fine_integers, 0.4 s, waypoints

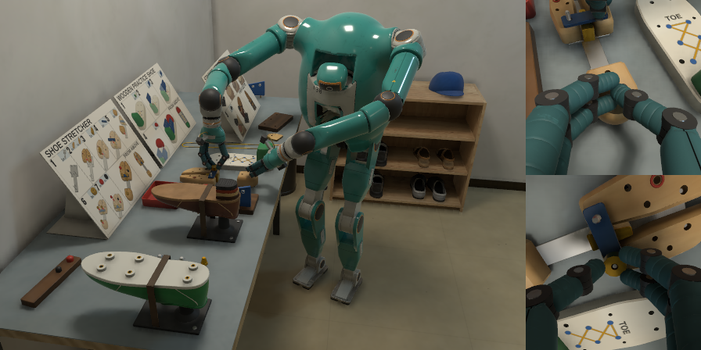R 588 -207 56, 0 1 -100, 10 -99 -1, 12, tips 0 -16 145, 12 13 147, -12 13 146. L 561 -70 61, 2 -79 -61, -100 -2 0, 0, tips 0 6 145, 12 -3 146, -12 -3 146. Base. Camera 1766 738 834, -74 -47 -48, -53 85 0
58781,-20716,5610,-31286,-1597,-60,1240,0,-1622,14506,1151,1313,14658,-1151,1345,14602,56066,-7032,6122,16992,-16583,8314,0,0,593,14462,1152,-296,14606,-1151,-327,14551,0,0,0

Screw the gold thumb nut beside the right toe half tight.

58956,-20795,5538,-29293,11217,11,0,0,-824,14190,1152,771,14451,-1152,850,14404,56040,-6998,5706,17042,-16599,8262,0,0,388,14354,1151,-10,14509,-1152,-138,14549,-10,-19,2
